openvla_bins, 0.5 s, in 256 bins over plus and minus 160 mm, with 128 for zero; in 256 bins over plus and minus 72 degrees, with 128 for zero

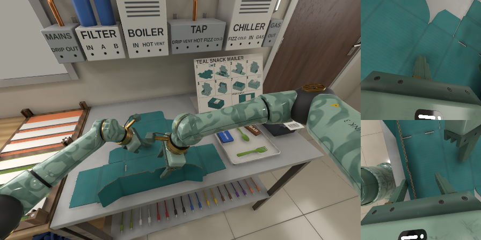R -66 163 519, -43 67 61, -24 -73 64, 70. L -145 110 647, 50 36 78, 55 56 -61, 0. Base. Head -14 42. Camera 1314, 0 -74 -67

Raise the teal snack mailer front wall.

140 156 109 125 129 127 163 128 128 128 128 128 128 3 128 128 128 128 128
